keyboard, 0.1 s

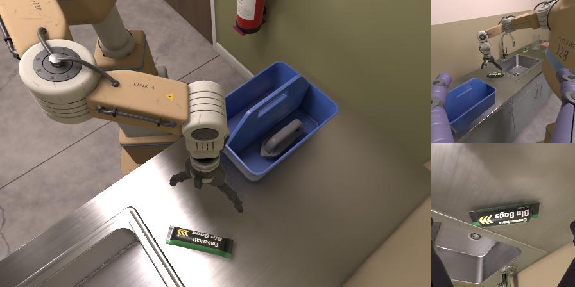R -46 646 170, -5 97 -24, 92 -5 -38, 126, tips 0 -90 136, 0 89 137. L -96 272 894, -12 7 -99, -99 6 12, 126, tips 0 75 146, 0 -74 147. Camera 793, -3 90 44, 100 3 0

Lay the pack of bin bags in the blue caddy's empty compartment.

R> a4 f8 s12 k3 q2 j2 thumb 0 -3 -1 index 0 9 -3
